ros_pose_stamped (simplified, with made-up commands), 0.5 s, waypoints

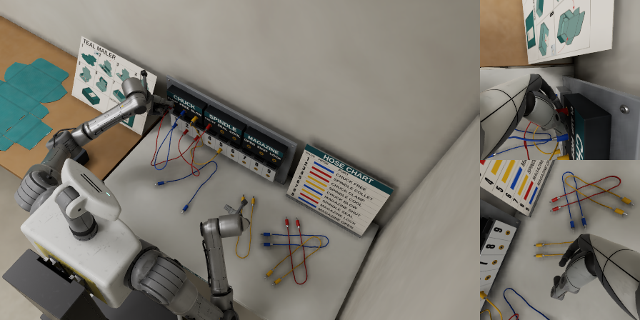R 512 -220 131, 48 69 -54, 18 -68 -71, 11, tips 16 31 122, 18 70 123, 7 47 80, -11 43 71. L 750 242 202, 60 -68 -42, 9 -47 88, 0, tips 18 -38 122, 19 -60 122, 7 -48 67, -11 -46 60. Base. Camera -206 -545 1715, 50 22 -84, 52 -85 8
right_pose: {position: {x: 0.5124, y: -0.2202, z: 0.1307}, orientation: {x: -0.879, y: 0.017, z: -0.265, w: 0.397}}
right_gripper: {position: 0.0113}
right_thumb: {thumb_x: 0.0165, thumb_y: 0.0311, thumb_z: 0.1222}
right_index: {index_x: 0.0180, index_y: 0.0703, index_z: 0.1232}
right_middle: {middle_x: 0.0066, middle_y: 0.0469, middle_z: 0.0800}
right_ring: {ring_x: -0.0107, ring_y: 0.0432, ring_z: 0.0712}
left_pose: {position: {x: 0.7499, y: 0.2420, z: 0.2024}, orientation: {x: 0.820, y: 0.198, z: 0.251, w: 0.475}}
left_gripper: {position: 0.0004}
left_thumb: {thumb_x: 0.0176, thumb_y: -0.0376, thumb_z: 0.1215}
left_index: {index_x: 0.0193, index_y: -0.0600, index_z: 0.1223}
left_middle: {middle_x: 0.0067, middle_y: -0.0484, middle_z: 0.0673}
left_ring: {ring_x: -0.0108, ring_y: -0.0463, ring_z: 0.0599}
base: {forward: 0.0000, left: 0.0000, turn_left: 0.000}

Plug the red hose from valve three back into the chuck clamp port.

right_pose: {position: {x: 0.5140, y: -0.2202, z: 0.1297}, orientation: {x: -0.879, y: 0.017, z: -0.265, w: 0.397}}
right_gripper: {position: 0.0111}
right_thumb: {thumb_x: 0.0163, thumb_y: 0.0311, thumb_z: 0.1222}
right_index: {index_x: 0.0181, index_y: 0.0702, index_z: 0.1232}
right_middle: {middle_x: 0.0063, middle_y: 0.0473, middle_z: 0.0793}
right_ring: {ring_x: -0.0107, ring_y: 0.0435, ring_z: 0.0706}
left_pose: {position: {x: 0.7607, y: 0.2422, z: 0.2017}, orientation: {x: 0.819, y: 0.200, z: 0.251, w: 0.475}}
left_gripper: {position: 0.0005}
left_thumb: {thumb_x: 0.0216, thumb_y: -0.0677, thumb_z: 0.1066}
left_index: {index_x: 0.0255, index_y: -0.0336, index_z: 0.1047}
left_middle: {middle_x: 0.0067, middle_y: -0.0477, middle_z: 0.0676}
left_ring: {ring_x: -0.0108, ring_y: -0.0463, ring_z: 0.0598}
base: {forward: 0.0009, left: 0.0004, turn_left: 0.000}
